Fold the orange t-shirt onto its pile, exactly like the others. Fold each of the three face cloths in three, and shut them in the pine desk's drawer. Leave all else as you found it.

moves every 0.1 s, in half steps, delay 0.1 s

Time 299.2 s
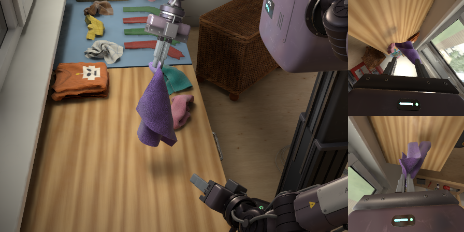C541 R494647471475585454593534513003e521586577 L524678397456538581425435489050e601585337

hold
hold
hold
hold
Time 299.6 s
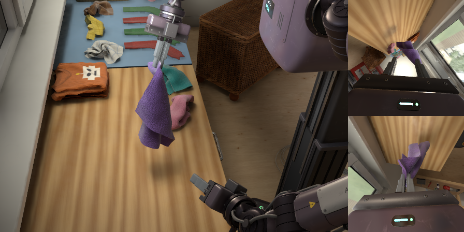C541 R494647471475585454593534513003e521586577 L524678397456538581425435489050e601585337

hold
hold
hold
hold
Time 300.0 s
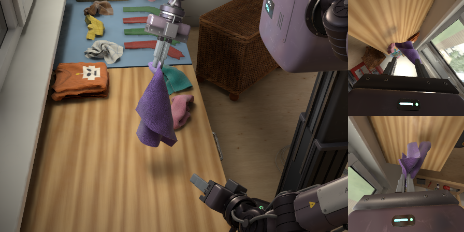C541 R494647471475585454593534513003e521586577 L524678397456538581425435489050e601585337

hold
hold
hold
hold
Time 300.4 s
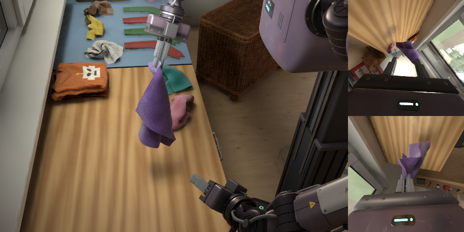C541 R494647471475585454593534513003e521586577 L524678397456538581425435489050e601585337

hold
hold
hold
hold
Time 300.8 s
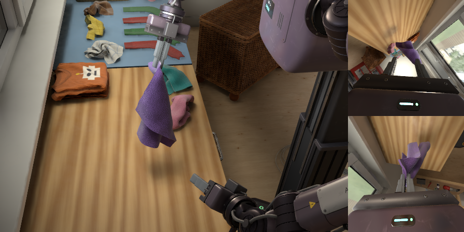C541 R494647471475585454593534513003e521586577 L524678397456538581425435489050e601585337

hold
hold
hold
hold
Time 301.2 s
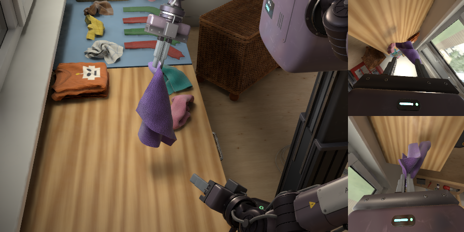C541 R494647471475585454593534513003e521586577 L524678397456538581425435489050e601585337

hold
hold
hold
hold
